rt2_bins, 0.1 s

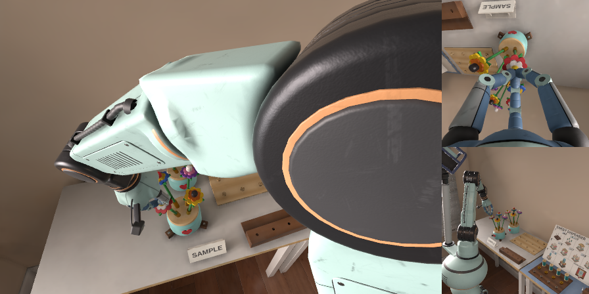R 358 267 1056, 20 -19 -96, 54 84 -5, 0, tips 0 -8 147, 7 4 148, -6 3 147. Base. Head -16 46. Camera 48 187 1533, 67 -19 -72, -28 -96 0

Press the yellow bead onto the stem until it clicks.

0 127 129 133 128 128 128 255 128 122 129 134 131 130 122 131 130 128 128 128 128 128
